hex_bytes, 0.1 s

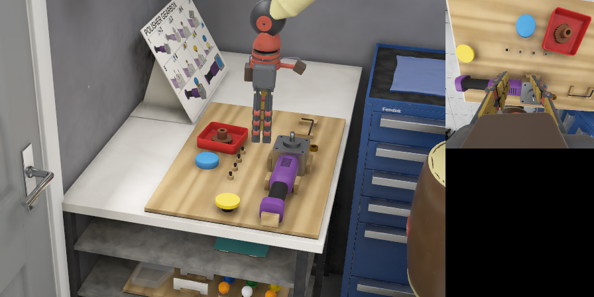R 115 808 1595, 1 100 1, 10 -1 99, 52. Base. Camera 943, 1 48 88, 100 -2 0

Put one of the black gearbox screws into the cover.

8C279F8C88027FE7589B2800800800
